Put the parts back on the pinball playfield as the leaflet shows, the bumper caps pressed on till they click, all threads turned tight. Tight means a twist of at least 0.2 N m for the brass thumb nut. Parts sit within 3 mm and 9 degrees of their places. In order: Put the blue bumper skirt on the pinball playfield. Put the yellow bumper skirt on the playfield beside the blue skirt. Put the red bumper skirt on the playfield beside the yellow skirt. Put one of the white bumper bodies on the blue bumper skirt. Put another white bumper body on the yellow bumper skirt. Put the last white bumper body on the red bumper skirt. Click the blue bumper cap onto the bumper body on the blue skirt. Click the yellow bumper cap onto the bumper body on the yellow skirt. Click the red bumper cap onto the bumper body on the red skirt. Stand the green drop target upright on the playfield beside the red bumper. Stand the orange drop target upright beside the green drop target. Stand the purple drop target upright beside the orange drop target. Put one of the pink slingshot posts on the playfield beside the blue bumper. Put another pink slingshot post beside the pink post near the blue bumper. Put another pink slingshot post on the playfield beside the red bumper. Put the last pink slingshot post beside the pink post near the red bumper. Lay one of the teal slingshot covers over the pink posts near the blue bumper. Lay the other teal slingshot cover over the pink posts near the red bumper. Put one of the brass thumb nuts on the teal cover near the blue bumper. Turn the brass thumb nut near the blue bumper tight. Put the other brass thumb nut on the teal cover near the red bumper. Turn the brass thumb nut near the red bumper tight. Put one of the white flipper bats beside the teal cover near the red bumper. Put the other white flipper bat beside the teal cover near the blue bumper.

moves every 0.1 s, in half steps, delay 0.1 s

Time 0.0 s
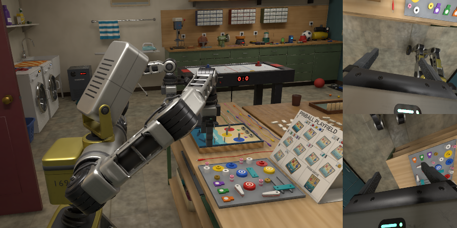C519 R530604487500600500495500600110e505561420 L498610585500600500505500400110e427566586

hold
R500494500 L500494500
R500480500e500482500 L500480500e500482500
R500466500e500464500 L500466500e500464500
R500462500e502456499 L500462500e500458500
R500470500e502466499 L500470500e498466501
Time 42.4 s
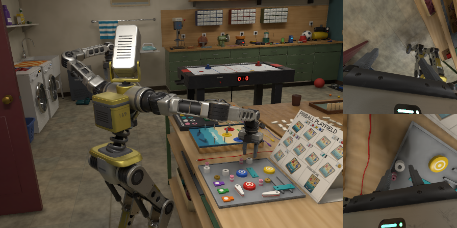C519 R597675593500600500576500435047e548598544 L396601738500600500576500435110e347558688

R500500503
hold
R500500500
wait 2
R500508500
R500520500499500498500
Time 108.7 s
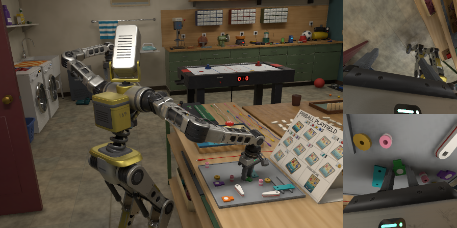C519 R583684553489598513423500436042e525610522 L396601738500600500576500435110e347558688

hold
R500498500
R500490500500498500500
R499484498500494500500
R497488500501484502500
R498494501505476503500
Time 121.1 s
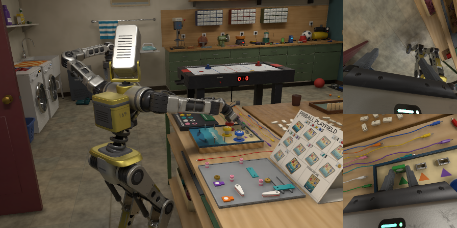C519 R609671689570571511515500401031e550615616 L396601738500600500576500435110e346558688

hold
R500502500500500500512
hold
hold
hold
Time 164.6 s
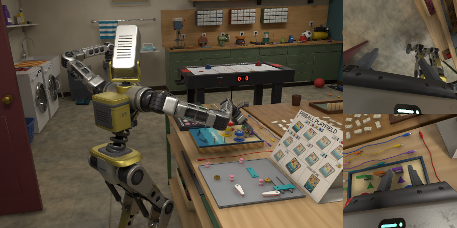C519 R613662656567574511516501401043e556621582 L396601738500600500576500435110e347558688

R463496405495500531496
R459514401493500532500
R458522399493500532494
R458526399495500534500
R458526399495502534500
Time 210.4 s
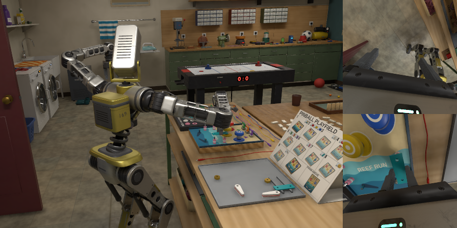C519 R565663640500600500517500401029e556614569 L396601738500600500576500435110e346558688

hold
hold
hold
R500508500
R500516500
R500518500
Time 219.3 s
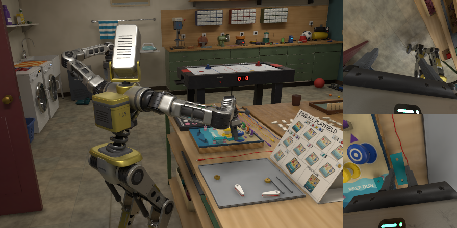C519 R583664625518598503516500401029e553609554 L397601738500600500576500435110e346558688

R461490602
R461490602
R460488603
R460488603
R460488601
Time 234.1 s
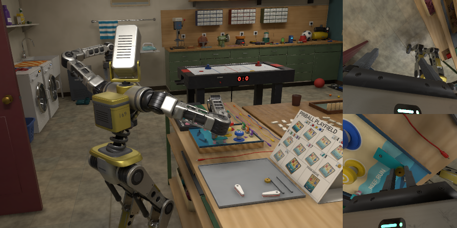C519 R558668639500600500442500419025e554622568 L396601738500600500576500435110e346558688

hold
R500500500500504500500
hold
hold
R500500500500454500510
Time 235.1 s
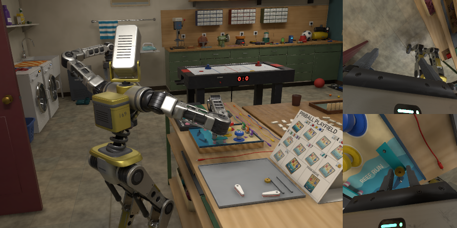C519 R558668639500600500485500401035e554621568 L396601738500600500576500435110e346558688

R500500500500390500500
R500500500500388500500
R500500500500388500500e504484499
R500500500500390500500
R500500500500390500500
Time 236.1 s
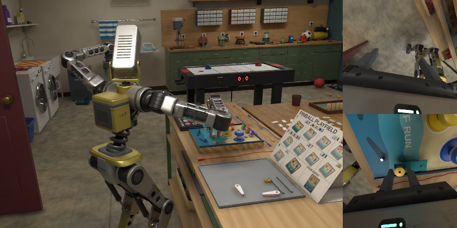C519 R558668639500600500594500534035e555617567 L396601738500600500576500435110e346558688

R500500500500388500500
R500500500500390500500
R500500500500390500500
R500500500500390500500
R500500500500390500500
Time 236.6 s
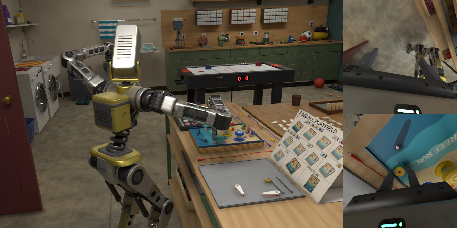C519 R558668639500600500519500598035e555616567 L396601738500600500576500435110e346558688

R500500500500390500500
R500500500500390500500
R500500500500388500500
R500500500500388500500
R500500500499396498500
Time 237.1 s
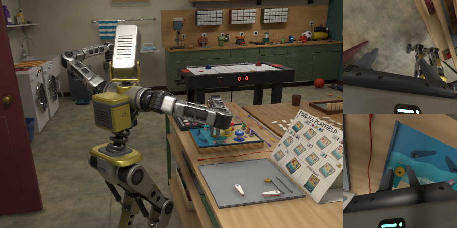C519 R558668639500600501425500567035e556615567 L396601738500600500576500435110e346558688

R500500500499430498500
R500500500500474500482
R500500500500536500500
R500500500500586500500
R500500500500608500500
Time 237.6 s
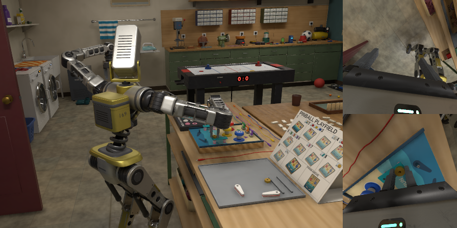C519 R558668639500600500405500532026e556614567 L396601738500600500576500435110e346558688

R500500500500612500500e500500500
R500500500500612500500
R500500500500612500500
R500500500500612500500
R500500500500612500500
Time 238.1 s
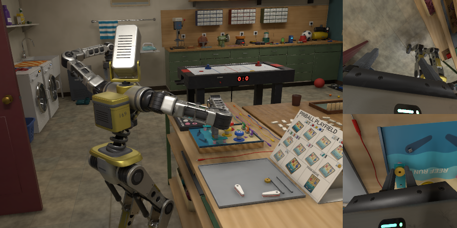C519 R558668639500600500478500598026e556615567 L397601738500600500576500435110e346558688

R500500500500612500500
R500500500500612500500
R500500500500610500500
R500500500500610500500
R500500500500612500500
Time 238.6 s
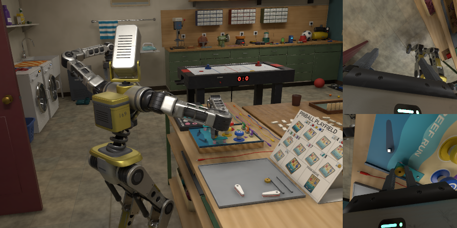C519 R558668639500600500573500568026e555617567 L396601738500600500576500435110e346558688

R501500502500612500500e500500500
R501500502500612500500
R501500502502612499500
R501500502502612499500
R501500502500612500500
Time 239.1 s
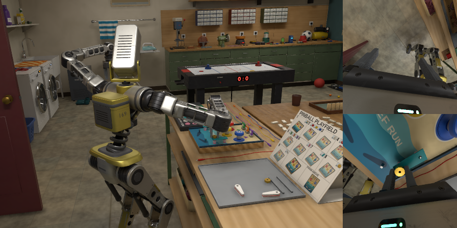C519 R558668639500600500596500471026e555618567 L396601738500600500576500435110e346558688

R501500502500612500500
R501500502500612500500
R501500502500612500500
R501500502500612500500
R501500502499612498500
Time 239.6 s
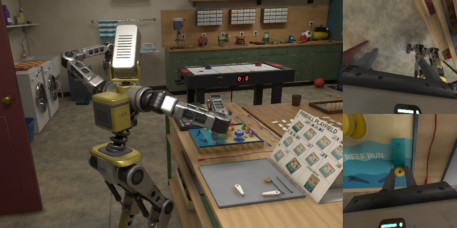C519 R558668639499600500523500403026e554620568 L396601738500600500576500435110e346558688

R503500500499612498500
R503500500500612500500
R503500500500604500500
R502500499500566500500
hold
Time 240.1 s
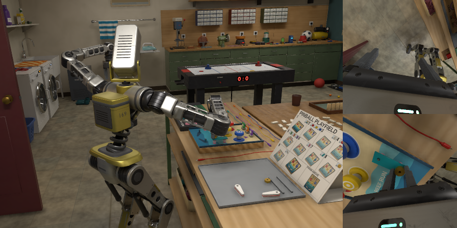C519 R558668639500600500429500429026e554623568 L396601738500600500576500435110e346558688

R502500499499504498500
hold
R502500499500500500500
hold
R502500499500492500510
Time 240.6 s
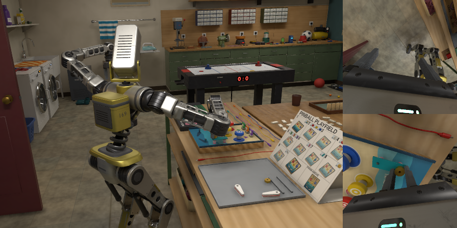C519 R558668639500600500422500437026e553623568 L396601738500600500576500435110e346558688

R502500499500454500509
R500500500500414500500e504486499
R498500501500394500500
R500500500502390499500
R500500500500390500500
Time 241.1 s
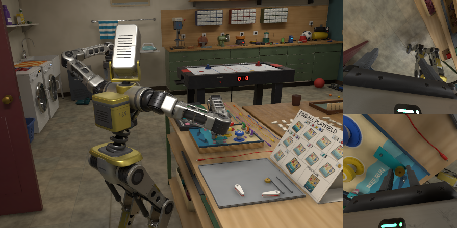C519 R558668639500600500465500406035e554621568 L397601738500600500576500435110e346558688

R500498500500388500500
R498500501500388500500
R500500500500390500500
R500500500500390500500
R500500500500390500500
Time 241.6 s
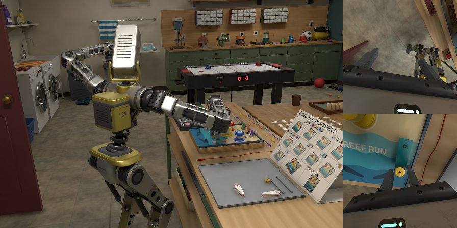C519 R558668639500600500562500422035e555619568 L396601738500600500576500435110e346558688

R500500500500390500500
R500500500500390500500
R500500500500388500500
R500500500501388502500
R500500500501390502500
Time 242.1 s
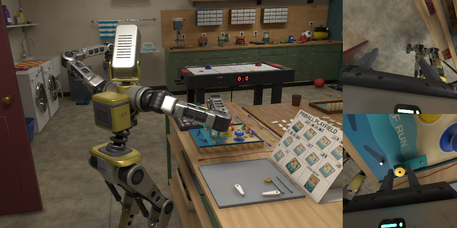C519 R558668639500600500599500514035e555617568 L397601738500600500576500435110e346558688

R500500500500390500500
R500500500500390500500
R500500500500390500500
R500500500500390500500
R500500500500388500500
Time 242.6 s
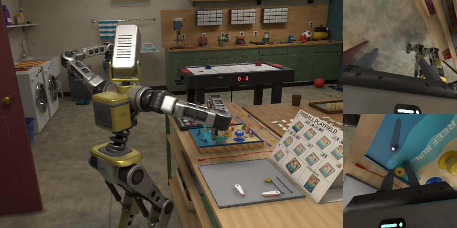C519 R558668639500600500539500592035e555616567 L396601738500600500576500435110e346558688

R500500500500388500500
R500500500500390500500
R500500500500390500500
R500500500500390500500
R500500500500390500500
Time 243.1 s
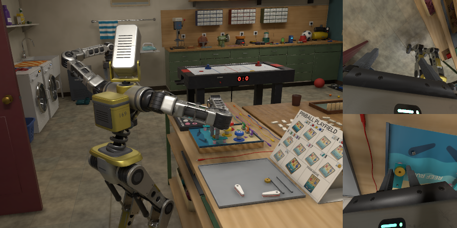C519 R558668639500600500441500581035e556615567 L396601738500600500576500435110e346558688

R500500500500396500500
R500500500500430500500
R500500500500474500482
R500500500500534500500
R500500500500586500500e502496499
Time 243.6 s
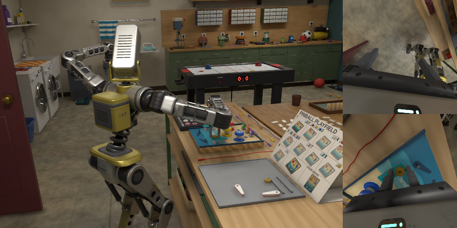C519 R558668639500600500402500521035e556614567 L396601738500600500576500435110e346558688

R500500500500608500500
R500500500500612500500
R500500500500612500500
R500500500500612500500
R500500500500612500500
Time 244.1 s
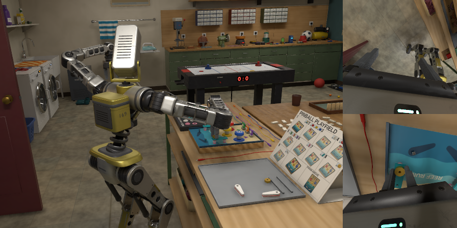C519 R558668639500600500458500591026e556615567 L397601738500600500576500435110e346558688

R500500500500612500500
R500500500500612500500
R500500500500612500500
R500498500500612500500
R500498500500612500500
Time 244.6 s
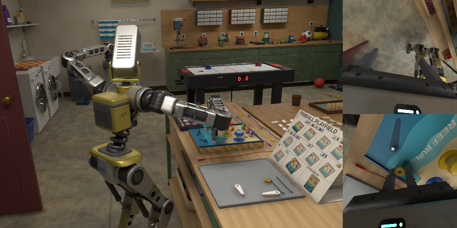C519 R558668639500600500558500582026e555616567 L396601738500600500576500435110e346558688

R500498500500612500500
R500498500500612500500
R501498502500612500500
R501498502500612500500
R501498502500612500500
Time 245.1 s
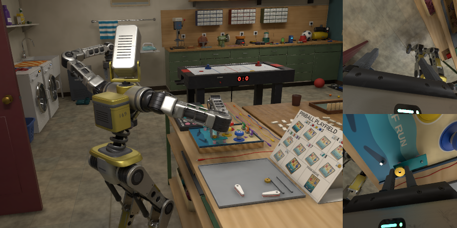C519 R558668639500600500600500491026e555618567 L397601738500600500576500435110e346558688

R501498502500612500500e500498500
R501498502500612500500
R501498502500612500500
R501498502500612500500
R501498502500610500500
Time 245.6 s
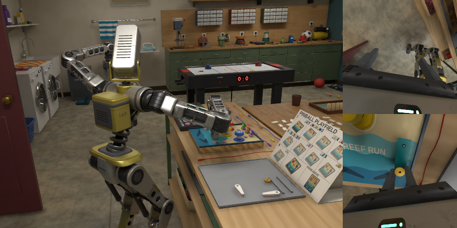C519 R558669639500600500542500409026e555619567 L396601738500600500576500435110e346558688

R501498502499610498500
R501498502499612498500
R501498502500612500500
R500498500500604500500
R500498500500566500500
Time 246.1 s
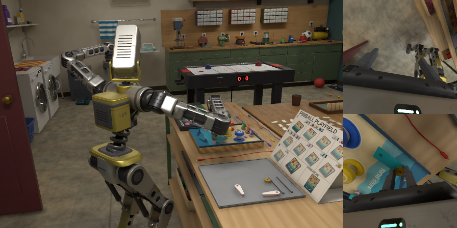C519 R558669639500600500443500418026e554622568 L397601738500600500576500435110e346558688

R500498500500524500500
hold
hold
R500498500500454500510
R500498500500408500508
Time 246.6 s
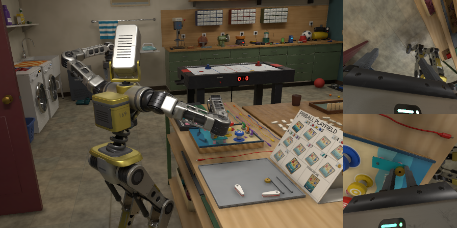C519 R558669639500600500422500437026e554622568 L397601738500600500576500435110e346558688

R500498500500392500500
R500500500500390500500
R502502499500390500500
R500500500500390500500
R500500500500388500500
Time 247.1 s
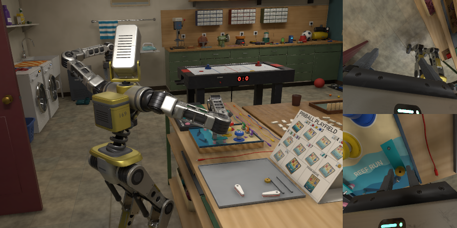C519 R558668639500600500505500400034e554620568 L396601738500600500576500435110e346558688

R500500500500388500500
R500500500500390500500
R500500500500390500500
R500500500501390502500
R500500500501390502500
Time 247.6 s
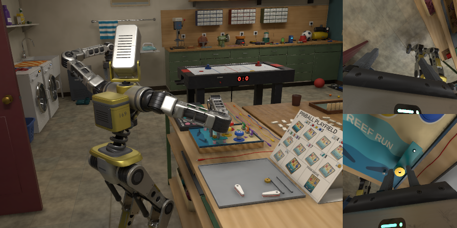C519 R558668639500600499589500454034e555619568 L396601738500600500576500435110e346558688

R500500500500390500500
R500500500502388499500
R500500500502388499500
R499500498500390500500
R500500500500390500500
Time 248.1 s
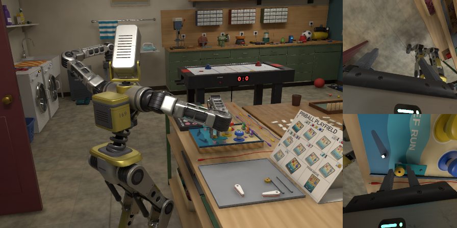C519 R558668639500600500585500553034e555617567 L396601738500600500576500435110e346558688

R500500500500390500500
R500500500500390500500
R500500500500390500500
R500500500500390500500e503490500
R500500500500388500500
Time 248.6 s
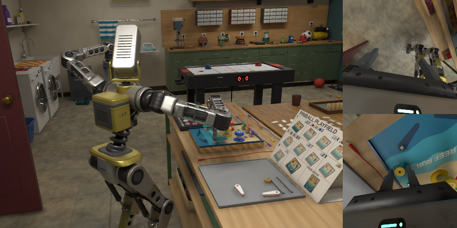C519 R558668639500600500499500600034e555616567 L396601738500600500576500435110e346558688

R500498500500388500500
R500500500500390500500
R500500500500390500500
R500500500500396500500
R500500500500430500500
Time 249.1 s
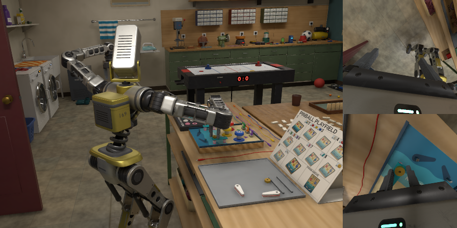C519 R558668639500600500413500550034e556614567 L396601738500600500576500435110e346558688

R500500500500474500482
R500500500500534500500
R500500500499586498500
R500500500499608498500
R500500500500612500500
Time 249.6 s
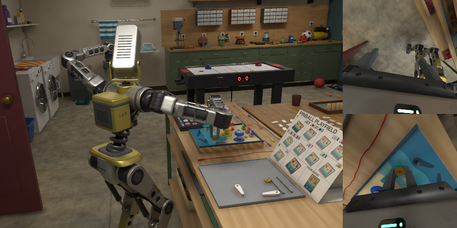C519 R558668639500600500413500549026e556614567 L397601738500600500576500435110e346558688

R500500500500612500500
R500500500500612500500
R500500500500612500500e500498500
R500500500500612500500
R500500500500612500500
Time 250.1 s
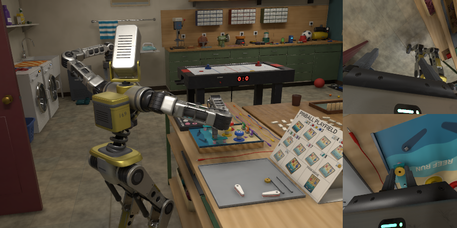C519 R558668639500600500499500600026e556615567 L397601738500600500576500435110e346558688

R500500500500612500500
R500500500500612500500
R500500500500612500500
R500500500500612500500
R500500500500612500500
